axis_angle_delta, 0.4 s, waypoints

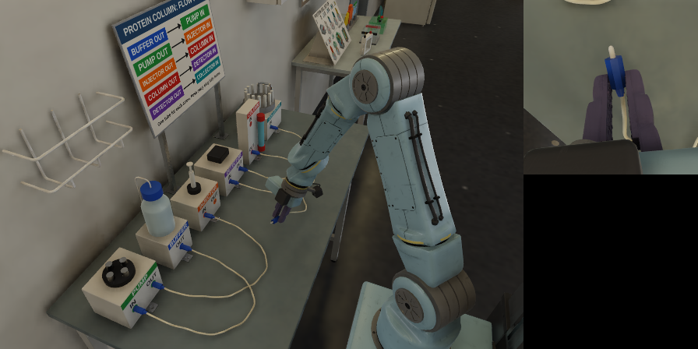R 433 -172 79, 25 30 -92, 89 -45 9, 12. Base. Camera 192 491 821, 31 -70 -64, -92 -39 -2

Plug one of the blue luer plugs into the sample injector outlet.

position: 6.6 -2.0 0.0; rotation: 0.01 0.01 -1.00 25.3; gripper: 0.0
base: 0.0 0.0 0.0
